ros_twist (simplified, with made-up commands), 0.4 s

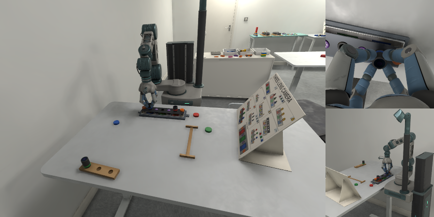R 328 -134 73, 0 0 -100, -55 -83 0, 25, tips 0 -22 156, 21 0 156, 0 22 157, -22 0 157. Base. Camera 1165 189 568, -82 -23 -52, -23 97 -7

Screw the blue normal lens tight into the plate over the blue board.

twist: {linear: {x: 0.003, y: -0.001, z: 0.039}, angular: {x: 0.00, y: 0.00, z: 0.01}}
gripper: {position: 0.042}
thumb: {thumb_x: 0.000, thumb_y: -0.040, thumb_z: 0.007}
index: {index_x: 0.045, index_y: 0.000, index_z: 0.009}
middle: {middle_x: 0.001, middle_y: 0.053, middle_z: 0.011}
ring: {ring_x: -0.051, ring_y: 0.000, ring_z: 0.011}
cmd_vel: {linear: {x: 0.000, y: 0.000}, angular: {z: 0.000}}
